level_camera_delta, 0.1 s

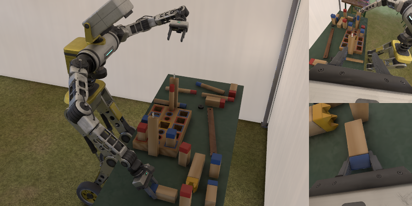R 7 1142 944, 58 79 -20, -32 0 -95, 45. L 124 771 1784, -26 50 -82, -95 0 30, 71. Base. Camera 1162, 0 57 82, 100 0 0

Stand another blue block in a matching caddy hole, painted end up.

R507473505503501499487 L500500500 B500500500
